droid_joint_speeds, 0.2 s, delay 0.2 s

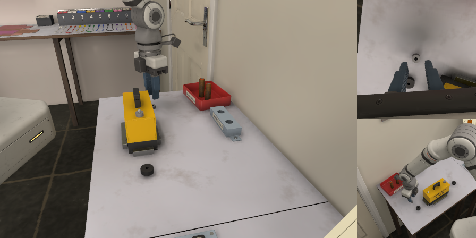R joints -51 33 112 0 36 1, 375 381 871, 0 -1 -100, 76 -65 1, 29. Torso joints 493. Base. Camera 605 -312 1182, -18 86 -49, 98 20 -1

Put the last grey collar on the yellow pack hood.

[0.00, 0.00, 0.00, 0.00, 0.00, 0.00, 0.74, 0.000, 0.000, 0.000, 0.00]
